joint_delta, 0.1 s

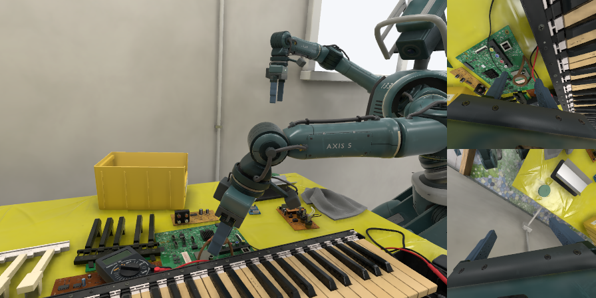R joints 120 0 -100 63 -59 96 -119, 479 41 1036, 0 0 -100, 0 100 0, 110. L joints 30 85 -34 65 95 -65 -20, 427 674 809, 37 2 -93, -8 100 -1, 56. Torso joints 276. Camera 242 1123 1105, 37 -90 -24, -92 -39 3

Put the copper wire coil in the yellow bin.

L502492500494493502499500
